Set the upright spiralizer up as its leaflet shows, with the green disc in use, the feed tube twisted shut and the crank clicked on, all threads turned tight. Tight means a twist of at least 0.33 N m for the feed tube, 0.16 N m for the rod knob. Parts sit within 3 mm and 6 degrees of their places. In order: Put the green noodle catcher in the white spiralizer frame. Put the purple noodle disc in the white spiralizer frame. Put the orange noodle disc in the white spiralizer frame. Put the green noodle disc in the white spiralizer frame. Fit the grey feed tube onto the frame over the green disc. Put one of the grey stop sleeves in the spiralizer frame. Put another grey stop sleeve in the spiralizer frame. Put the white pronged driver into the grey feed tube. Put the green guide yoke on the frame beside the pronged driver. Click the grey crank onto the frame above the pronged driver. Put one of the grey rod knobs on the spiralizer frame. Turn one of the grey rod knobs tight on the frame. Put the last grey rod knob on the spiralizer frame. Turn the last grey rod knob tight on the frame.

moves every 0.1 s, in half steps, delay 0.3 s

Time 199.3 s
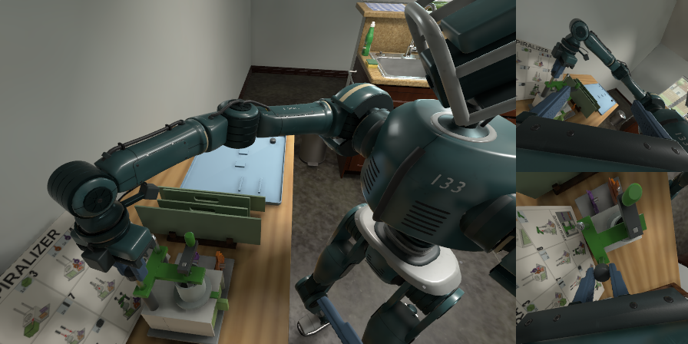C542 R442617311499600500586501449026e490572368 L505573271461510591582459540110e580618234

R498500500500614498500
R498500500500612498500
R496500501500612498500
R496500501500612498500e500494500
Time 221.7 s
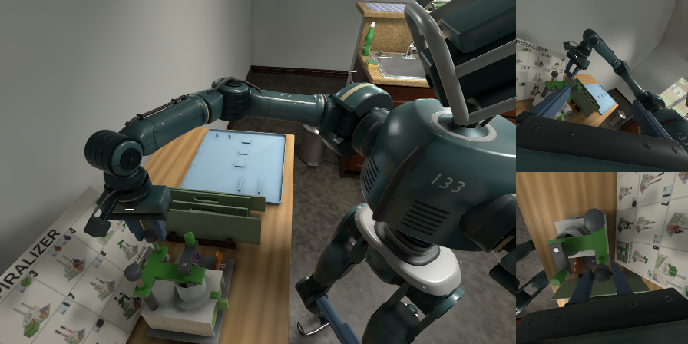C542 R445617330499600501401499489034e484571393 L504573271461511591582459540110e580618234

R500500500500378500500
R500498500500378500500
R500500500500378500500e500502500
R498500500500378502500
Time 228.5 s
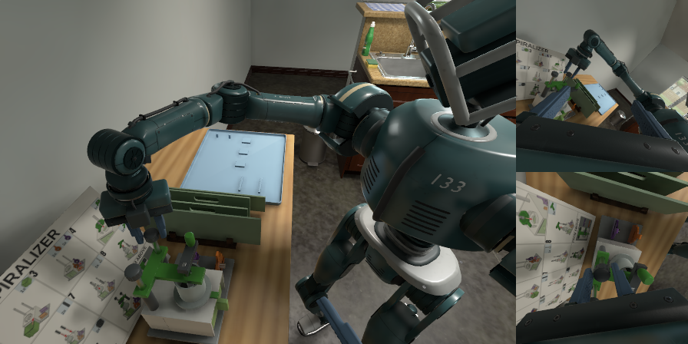C542 R445618331499600500586501551034e483574394 L504573271461510591582459540110e580618234

R500502500500378502500e500498500
R500500500500382502500
R500498500500400500500
R500500500500426500500
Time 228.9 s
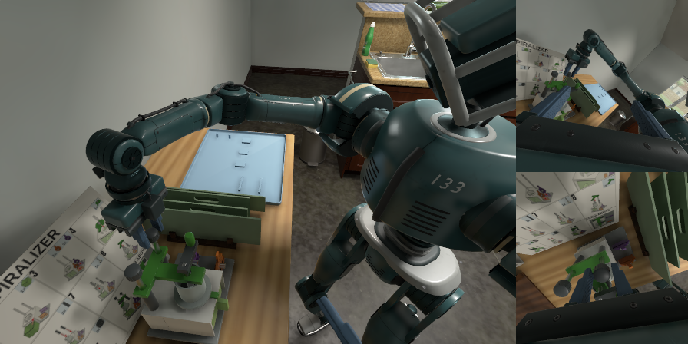C542 R445618331499600500503500600034e483574394 L504573271461511591582459540110e580618234

R500500500500458500500
hold
hold
hold
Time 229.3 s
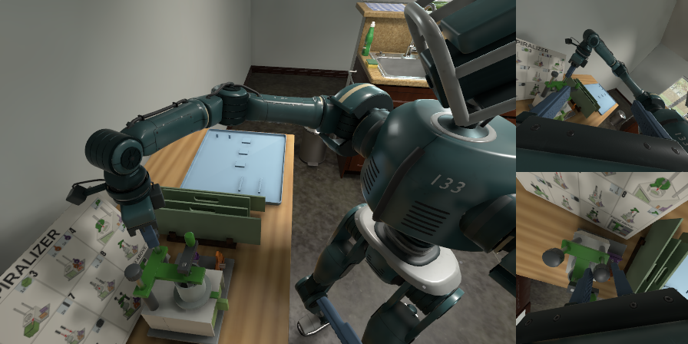C542 R445618331500600500451499587034e483575393 L504573271461511591582459540110e580618234

R500502500500528500486
R500500500500558500500
R500500500500588500500e500492502
R498500500502610500500
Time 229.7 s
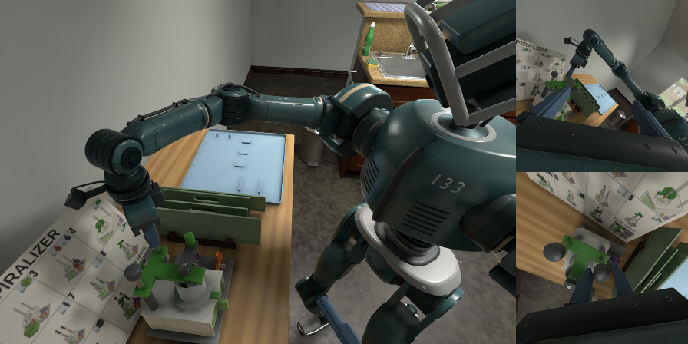C542 R445617331500600500450500587034e483575393 L504573271461510591582459540110e580618234

R500500500501620498500
R500500500502622500500
R500500500502622500490e502494501
R500500500501622498500
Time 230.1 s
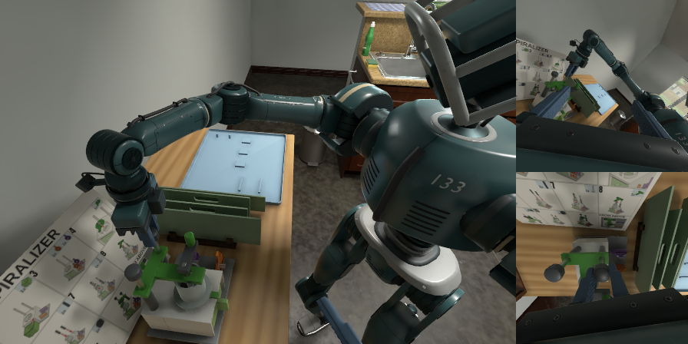C542 R445618330500600500517500599026e483574393 L504573271461510591582459540110e580618234

R500500500501622498500
R500500502501622498500e500496498
R500500502501622498500
R500500502501624498500
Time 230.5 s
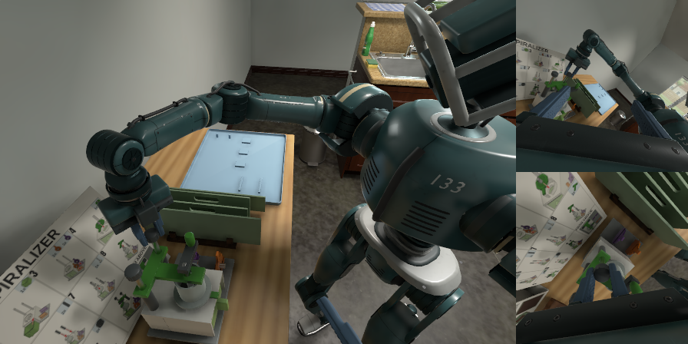C542 R445618330499600500587501549025e484574394 L504573271461511591582459540110e580618234

R500500500501624496500e501498494
R500500500501622496500
R500500500500622498500
R500500500500622498500e500496500
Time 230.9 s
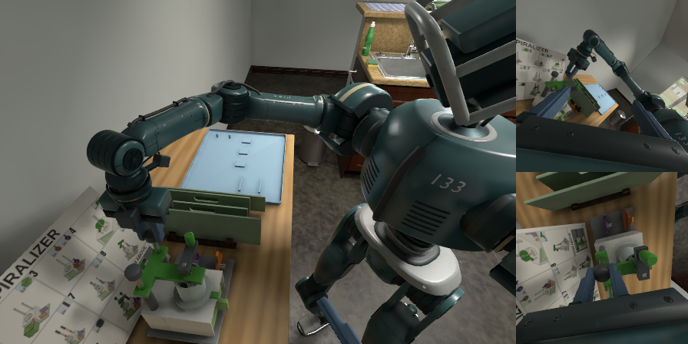C542 R445618330499600501592501462025e484573393 L504573271461510591582459540110e580618234

R500500500500622498500
R500500500500622498500
R500500500500622498500e500494500
R500500500500622498500
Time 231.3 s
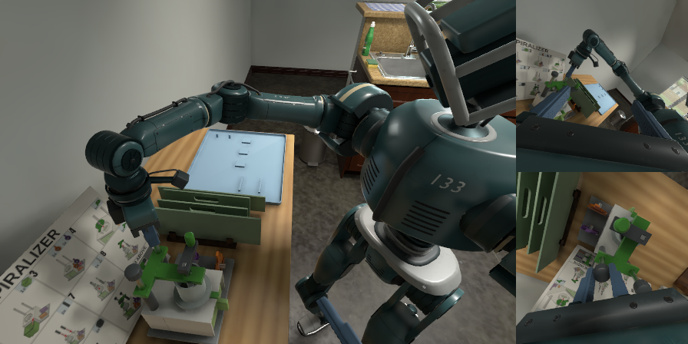C542 R445618330500600501528501404025e484572393 L504573271461510591582459540110e580618234

R500500500500622500500
R500500500502622500500e502494501
R500500500501622498500
R500500500501618498500
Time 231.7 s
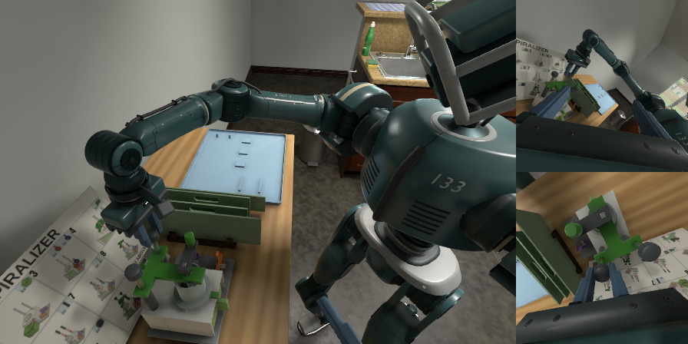C542 R445618330500600500443500418025e484572394 L504573271461510591582459540110e580618234

R500500500501600498500
R500500500501570498510
R500500500500514498509e502492501
R500500500500460500500
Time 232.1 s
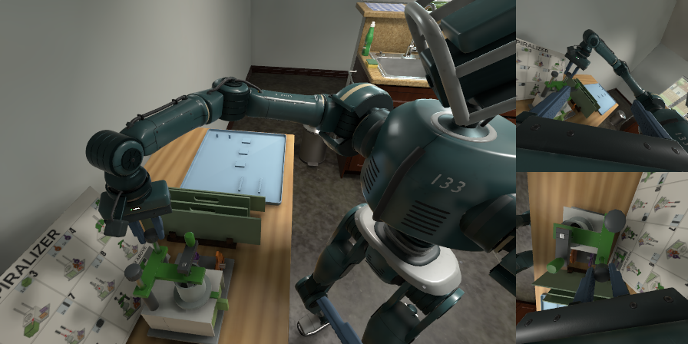C542 R445618330499600500400499490025e484571394 L504573271461511591582459540110e580618234

R500500500500416500500
R502500500500390500500
R500500500500380500500
R500500500500378500500e502500501
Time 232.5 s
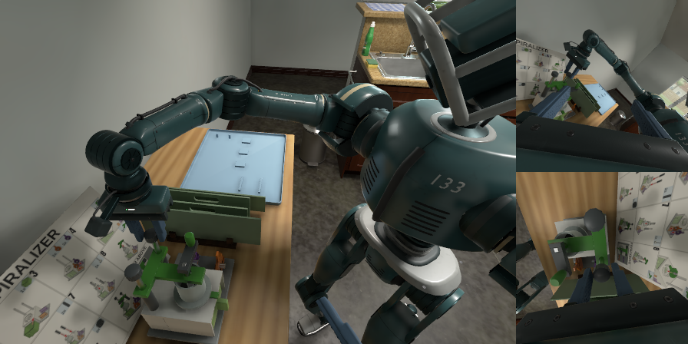C542 R445618331499600500401499489034e484571394 L504573271461511591582459540110e580618234

R500500500498378500500
R500500500498378500500
R500502502500378500500
R500500500500378500500e502498501
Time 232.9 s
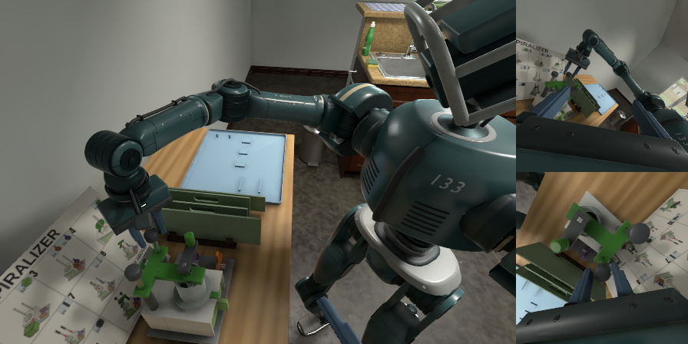C542 R445618330500600501445500417034e484572393 L504573271461511591582459540110e580618234

R500500500499378502500
R500498500499378502500
R500500500500378500500
R500500500500378500500e499502496
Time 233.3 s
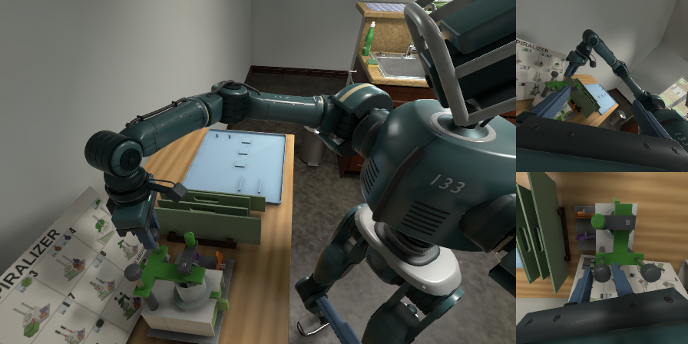C542 R445618331500600501531501405034e484572394 L504573271461510591582459540110e580618234

R500500500500378500500
R500500500498378500500e500498502
R500502500498378500500
R500500500499378502500
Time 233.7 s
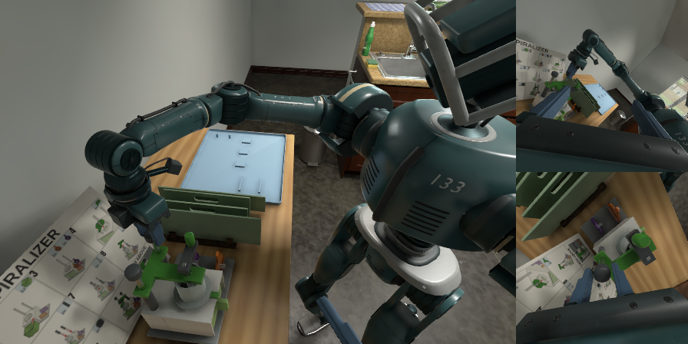C542 R445618331500600501593500464034e484573393 L504573271461510591582459540110e580618234

R500500500500378502500e500502498
R500498500500378502500
R500498500498378500500
R500500500498378500500e501498504
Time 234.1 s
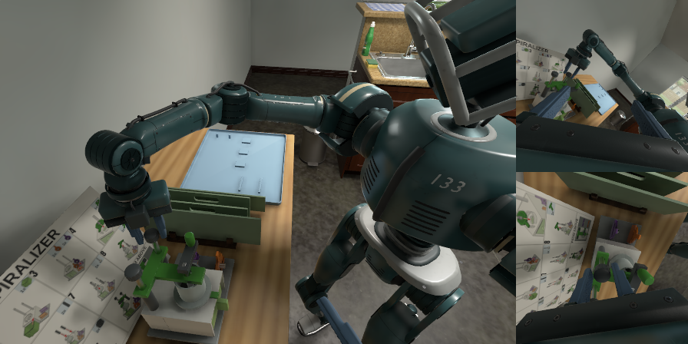C542 R445618331500600501586500551034e483574393 L504573271461510591582459540110e580618234

R498502500498378500500
R500500500500382502500
R500500500500400502500
R500500498498430500485
